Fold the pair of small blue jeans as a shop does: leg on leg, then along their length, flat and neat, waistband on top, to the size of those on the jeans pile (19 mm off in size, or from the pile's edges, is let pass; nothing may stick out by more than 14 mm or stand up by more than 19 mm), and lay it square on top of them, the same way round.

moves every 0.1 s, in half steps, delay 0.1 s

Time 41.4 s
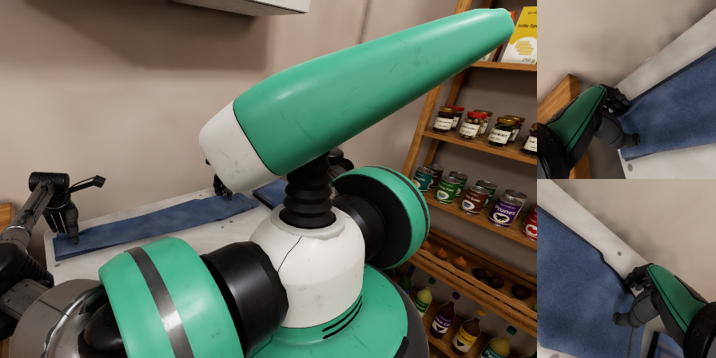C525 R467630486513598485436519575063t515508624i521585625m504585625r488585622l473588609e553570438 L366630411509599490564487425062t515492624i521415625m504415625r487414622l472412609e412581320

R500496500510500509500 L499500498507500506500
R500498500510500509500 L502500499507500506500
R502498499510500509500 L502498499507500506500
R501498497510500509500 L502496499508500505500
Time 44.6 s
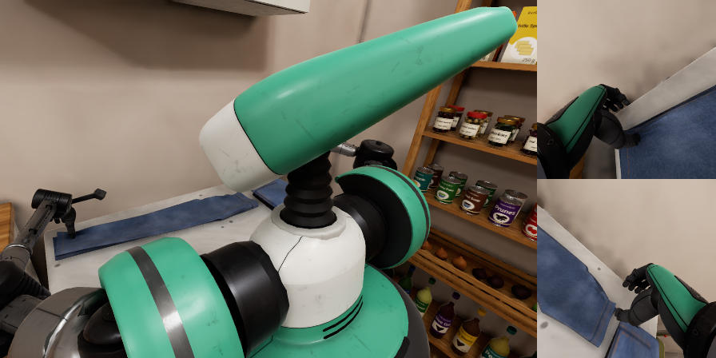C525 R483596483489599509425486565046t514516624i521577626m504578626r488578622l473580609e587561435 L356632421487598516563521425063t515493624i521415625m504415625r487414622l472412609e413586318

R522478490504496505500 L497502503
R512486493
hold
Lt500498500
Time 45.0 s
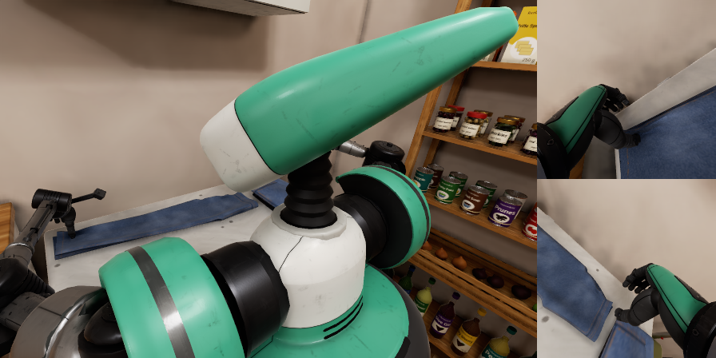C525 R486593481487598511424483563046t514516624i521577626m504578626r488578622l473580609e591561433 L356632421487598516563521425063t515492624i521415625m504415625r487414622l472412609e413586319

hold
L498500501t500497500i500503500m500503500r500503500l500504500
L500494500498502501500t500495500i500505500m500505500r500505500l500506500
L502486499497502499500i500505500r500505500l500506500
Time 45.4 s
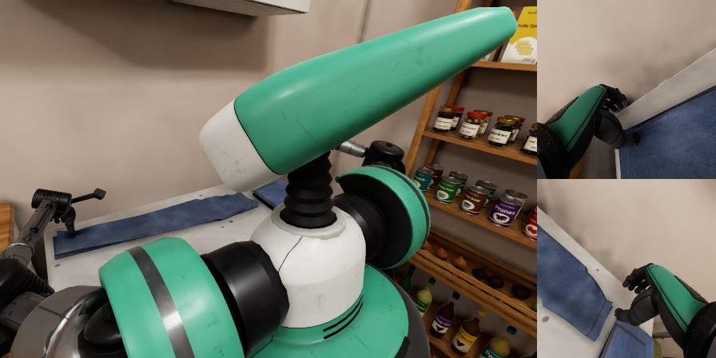C525 R486593481487599511424483563046t514516624i521577626m504578626r488578622l473580609e590561433 L356632421487598515563520425059t515491624i521417625m504417625r487417622l472416609e413585319

L501478497497504499500t500495500i500505500m500505500r500505500l500504500
L502476495497508497500t500496500m500504500r500504500
L504474492497512497500t499500500i500501500m499500500r500504500l500502500
L505474490494514496500t500490499i500505500m500502500r500506500l500505500
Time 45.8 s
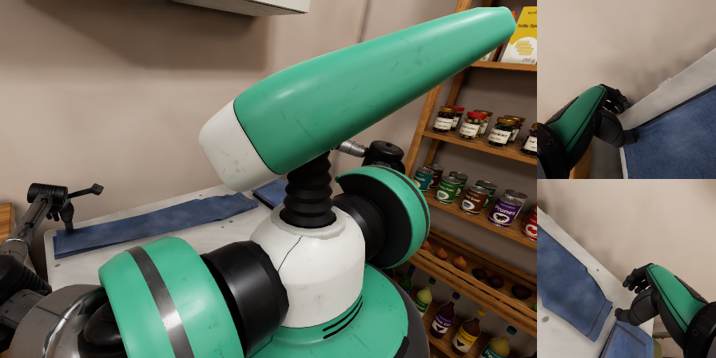C525 R485593481487599511424483563046t514516624i521577626m504578626r488578622l473580609e590561433 L356627420489598514559517421049t515486624i521422625m504422625r487422622l472420609e413583318

L505472485494520496500t500498500i500501500m500501500r500501500l501500500
L507472478494526496500t500492499i500504500m500503500r500503500l501503500
L507472474492530496500t500502500i500498500m500500501r500497500l500497500
L508474471492534495500t500502500l500498500
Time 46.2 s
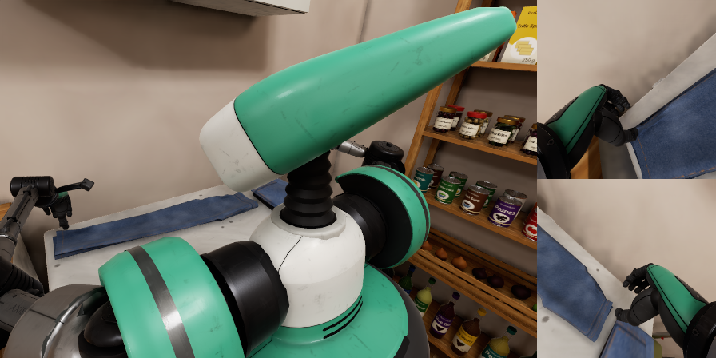C525 R485593481487599511424483563046t514516624i521577626m504578626r488578622l473580609e590561433 L358622416494599510545512412041t515480624i521425625m504423625r487425622l473423609e411581316

L507478472492536496500i500498500m500499500e493482492
L509482473492538496500
L511484477493538498500
L511488479495536498500
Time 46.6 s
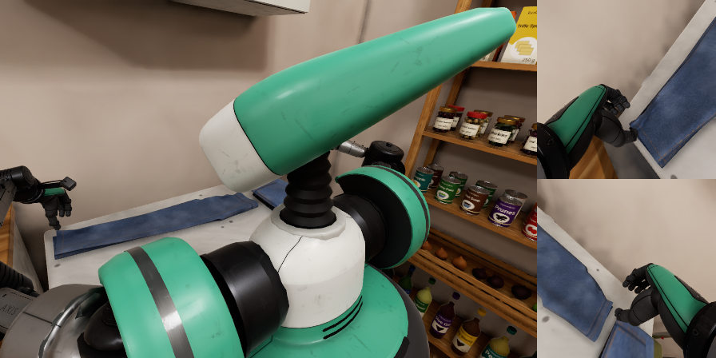C525 R485593481487599511424483563046t514516624i521577626m504578626r488578622l473580609e590561433 L360618411498600506521506402045t515483624i521423625m504423625r487422622l473420609e410578315

L510490481495536498500
L510492481494534500500
L511494483494532500500
L509496484496530500500
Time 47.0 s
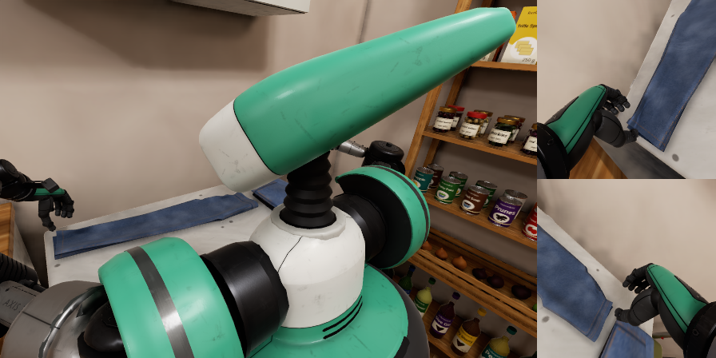C525 R485593481487599511424483563046t514516624i521577626m504578626r488578622l473580609e590561433 L362616407500600502496502400045t515483624i521423625m504422625r487422622l473420609e411577318

L508496486497528499500
L507498489498524501500
L504498494498514501500
hold
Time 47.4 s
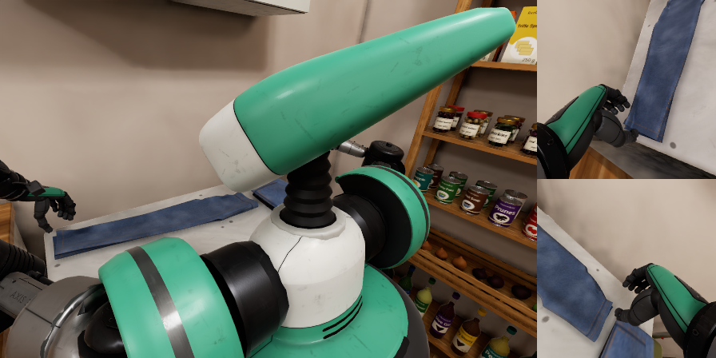C525 R485593481487599511424483563046t514516624i521577626m504578626r488578622l473580609e590561433 L363616405500600501480501402045t515483624i521423625m504422625r487422622l473420609e412575321

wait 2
R500498500
L501498497
R502496499e501506502 Le493508494
Re501514502 L500498500e489514493
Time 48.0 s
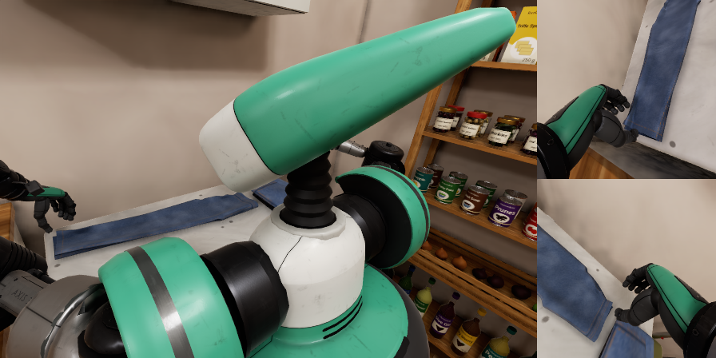C525 R485593481487599511424483563046t514516624i521577626m504578626r488578622l473580609e590562433 L363616404500600500480500402045t515483624i521423625m504422625r487422622l473420609e411575320

Re500520504 L500498500e487520494
Re498524505 Le486522492
R500494500e498528505 Le486526492
Re496532508 Le485530493
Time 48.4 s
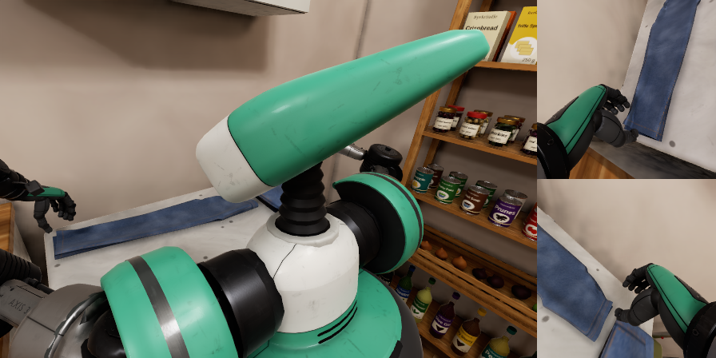C525 R485593481487599511424483563046t514516624i521577626m504578626r488578622l473580609e590567434 L363616404500600500480500402045t515483624i521423625m504422625r487422622l473420609e409580319

Re495536508 Le483532494
Re493538509 L500496500e482534496
Re492540512 Le482536498
Re492542512 Le483536500
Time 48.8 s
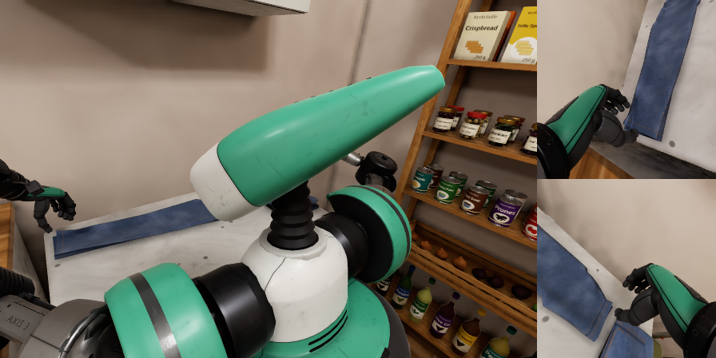C525 R485593481487599511424483563046t514516624i521577626m504578626r488578622l473580609e589574436 L363615404500600500480500402045t515483624i521423625m504422625r487422622l473420609e405587318

R502496499e490542512 Le484534502
Re490540512 L499496498e484534502
R502498499502500499500e486542514 L499498498e484536504
Re486542514 Le485536506
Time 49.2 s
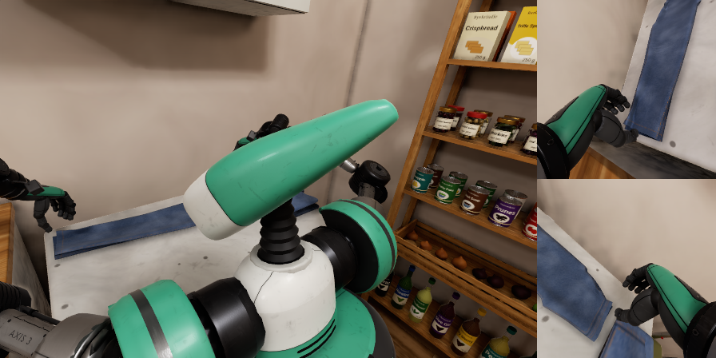C525 R486593481487598511424483563046t514516624i521577626m504578626r488578622l473580609e586583439 L363615404500600500480500402045t515483624i521423625m504422625r487422622l473420609e401595318

R500500500e484540514 Le486534507
Re482538515 Le486534507
Re482536515 L500500500e486532509
R500500500e483530513 Le488526509
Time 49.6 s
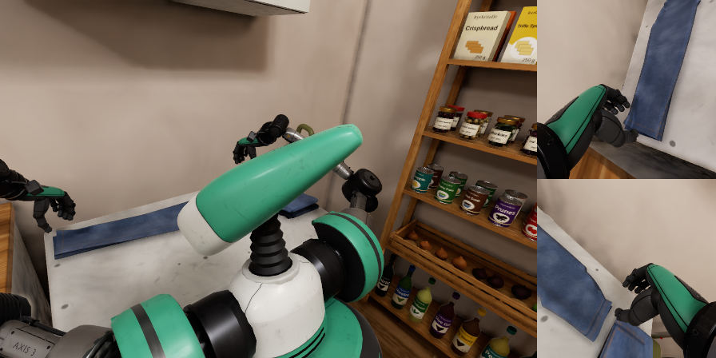C525 R486593481487598512424482563046t514516624i521577626m504578626r488578622l473580609e583591442 L363615404500600500480500402045t515483624i521423625m504422625r487422622l473420609e398602319

Re486524509 Le492520507
Re490520508 L501500497e494516507
R500502500e491514505 Le496514506
R500504500e495510504 L500504500
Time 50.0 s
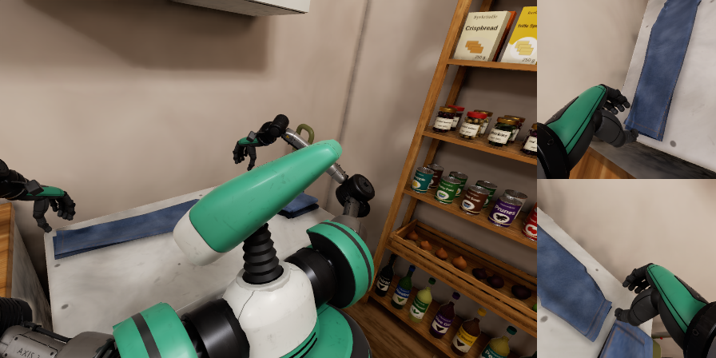C525 R486593481487598512424482563046t514516624i521577626m504578626r488578622l473580609e580595444 L363615404500600500480500402045t515483624i521423625m504422625r487422622l473420609e397606321

hold
hold
L502500499
hold
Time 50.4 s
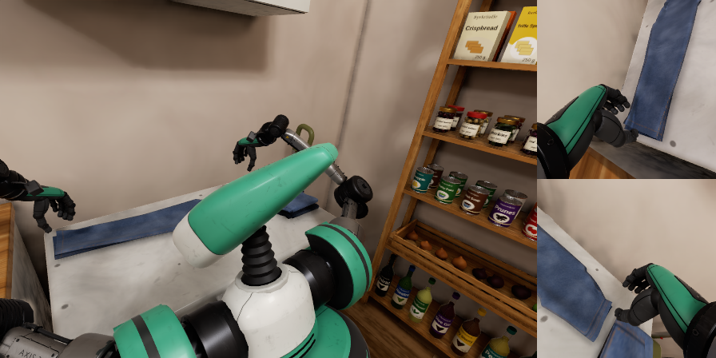C525 R486593481487598512424482563046t514516624i521577626m504578626r488578622l473580609e580596444 L363616404500600501480500402045t515483624i521423625m504422625r487422622l473420609e397606321

R500502500 L500502500
hold
Le498486490
Le497474482
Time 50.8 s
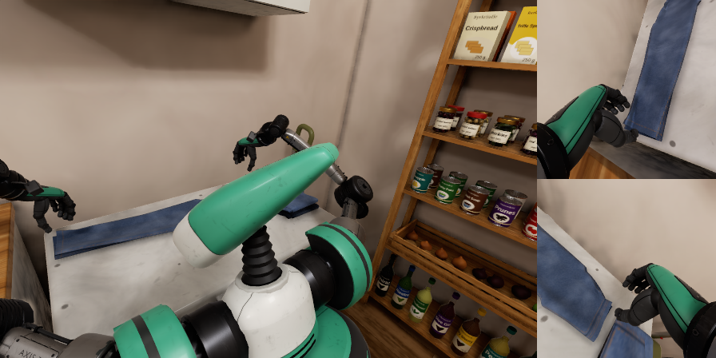C525 R486593481487598512424483563046t514516624i521577626m504578626r488578622l473580609e580596444 L363616404500600500480500402045t515483624i521423625m504422625r487422622l473420609e397605320

Le499470479
L500500500500500500500e500468483
Le501470487
Le502472489
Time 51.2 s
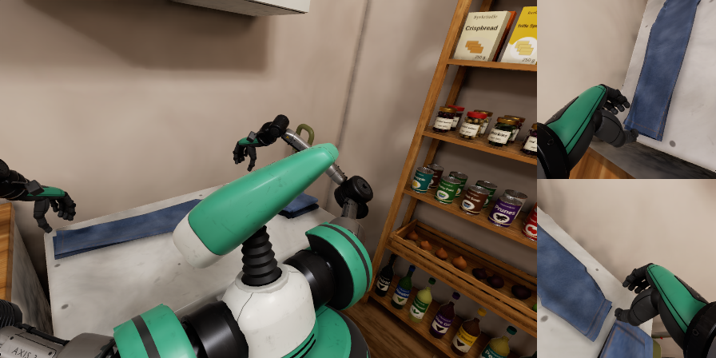C525 R486593481487598512424482563046t514516624i521577626m504578626r488578622l473580609e580596444 L363616404500600500480500402045t515483624i521423625m504422625r487422622l473420609e397599317

L502500499500500500500e503470486
Le504468488
L499500498e504472492
hold
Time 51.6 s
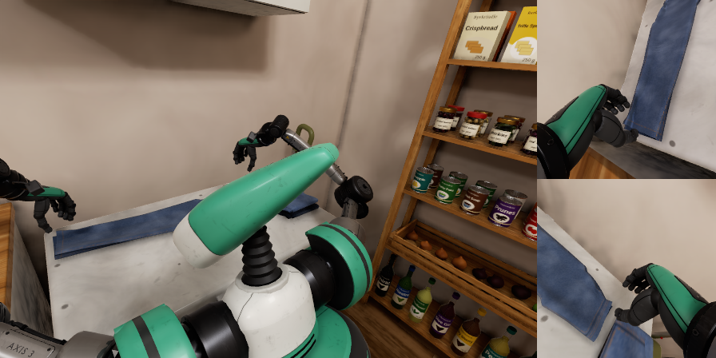C525 R486593481487598512424483563046t514516624i521577626m504578626r488578622l473580609e580596444 L363616404500600500480500402045t515483624i521423625m504422625r487422622l473420609e398593315

hold
hold
hold
hold
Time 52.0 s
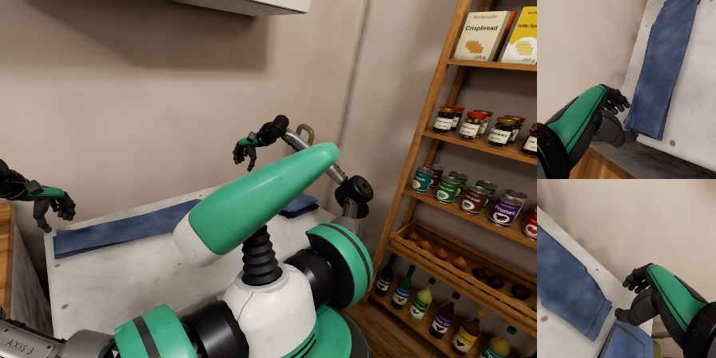C525 R485593481487598511424483563046t514516624i521577626m504578626r488578622l473580609e580596444 L363616404500600500480500402045t515483624i521423625m504422625r487422622l473420609e398592314

L500504500500508500500
L500510500500514500500
L500516500500520500500
L499516498500522500500
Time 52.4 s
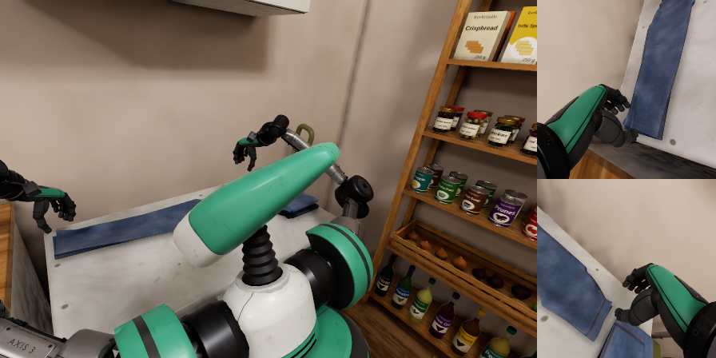C525 R486593481487598512424482563046t514516624i521577626m504578626r488578622l473580609e580596444 L363617404500600500474500404045t515483624i521423625m504422625r487422622l473420609e398593316

L501518497500524500500
L501520497500526500500
L499522498500526500500
L500522500500526500500
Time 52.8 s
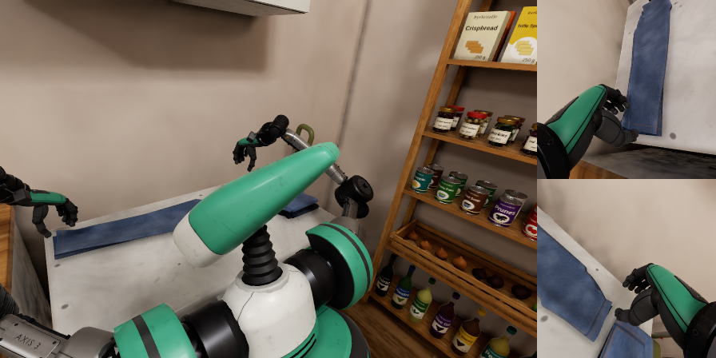C525 R486593481487598512424482563046t514516624i521577626m504578626r488578622l473580609e580596444 L363621404500600500457500410045t515483624i521423625m504422625r487422622l473420609e398595321

L499522498500526500500
L500524500500526500500
L498524501500524500500
L498522501500520500500
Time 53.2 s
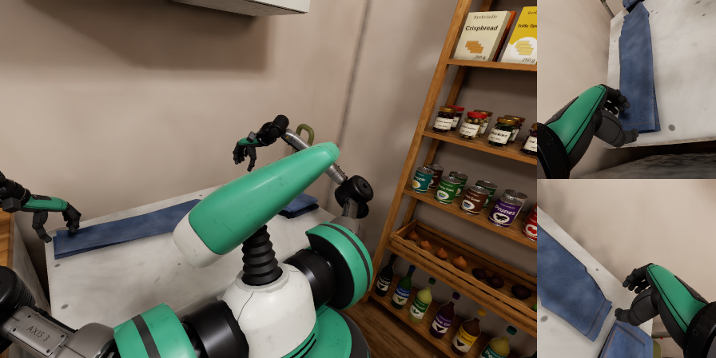C525 R486593481487598512424483563046t514516624i521577626m504578626r488578622l473580609e580596444 L363626404500600500441500419045t515483624i521423625m504422625r487422622l473420609e400597328

L499522498500516500500
L499520498500512500500
L499516498499508498500
L500514500501506497500
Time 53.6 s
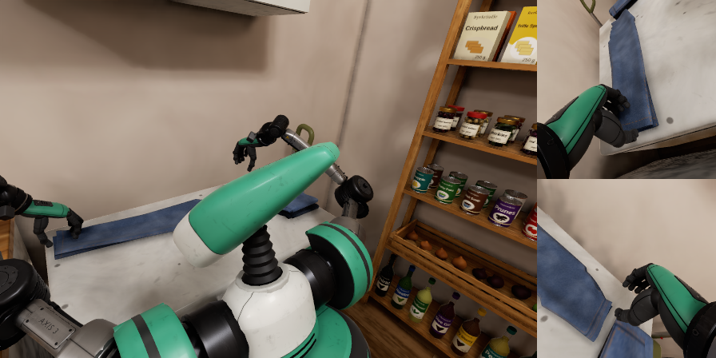C525 R486593481487598512424483563046t514516624i521577626m504578626r488578622l473580609e580596444 L363631404500600501432501426045t515483624i521423625m504422625r487422622l473420609e401598332

L500514500502506499500
L498512501502504499500
hold
hold
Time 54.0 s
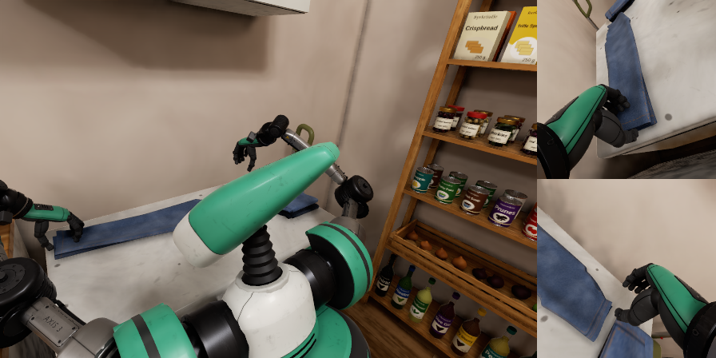C525 R486593481487598512424483563046t514516624i521577626m504578626r488578622l473580609e580596444 L362633404501600502430502429045t515483624i521423625m504422625r487422622l473420609e402600334

hold
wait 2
L502502499
L502504499
L499506498
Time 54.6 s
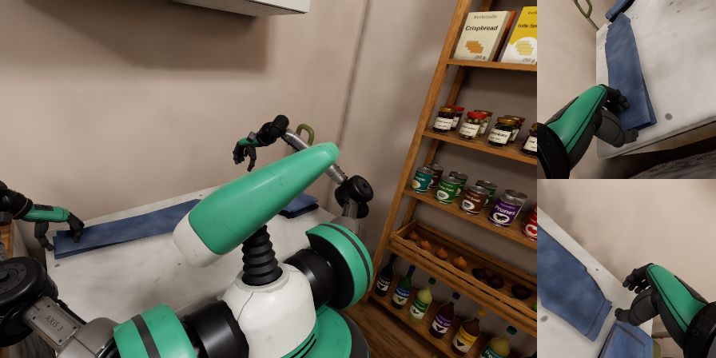C525 R486593481487598511424483563046t514516624i521577626m504578626r488578622l473580609e580596444 L362634404501600502430502429045t515483624i521423625m504423625r487422622l473420609e401600333

L500506500
L500508500
L500508500
hold
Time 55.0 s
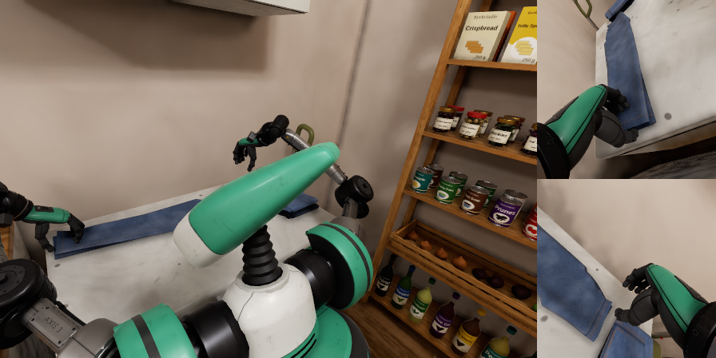C525 R486593481487598512424482563046t514516624i521577626m504578626r488578622l473580609e580596444 L362634404501600502430502429045t515483624i521423625m504423625r487422622l473420609e401600333

hold
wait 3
L500508500499500498500m500500501
L500508500501500497500i500499500
L499506498503500497500
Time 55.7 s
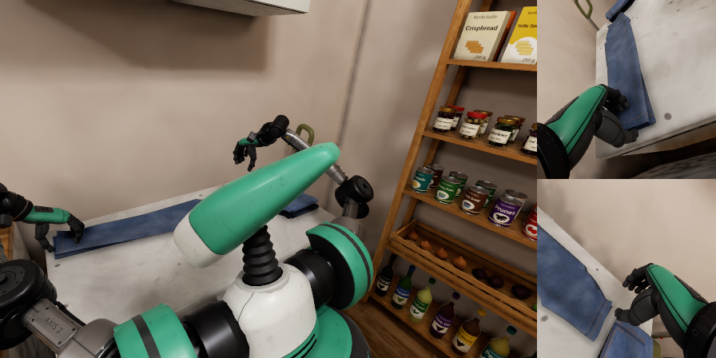C525 R486593481487598512424482563046t514516624i521577626m504578626r488578622l473580609e580596444 L363635404503600503430504429045t515483624i521424625m504423625r487422622l473420609e401601333

L499506498505500496500i500498501m500499501
hold
L500506500501500497500
Lm500499500
